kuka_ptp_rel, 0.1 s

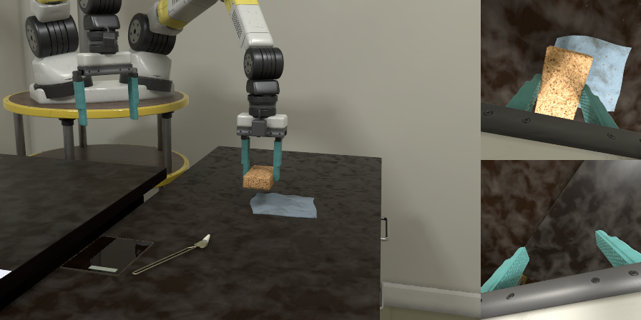R joints -5 27 -4 111 -10 39 4, 567 -150 212, 4 2 -100, 8 -100 -2, 110. L joints 4 59 5 74 -19 47 -34, 724 163 74, 1 0 -100, 71 71 1, 61. Camera 1786 -539 433, -83 50 -25, 51 86 2

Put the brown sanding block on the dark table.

R: PTP_REL {A1 1.26, A2 1.28, A3 0.90, A4 -1.85, A5 0.35, A6 -0.29, A7 -2.38}
L: PTP_REL {A1 -1.77, A2 -1.99, A3 -0.29, A4 3.90, A5 -0.05, A6 -1.62, A7 2.18}
L: GRIP(51.0)
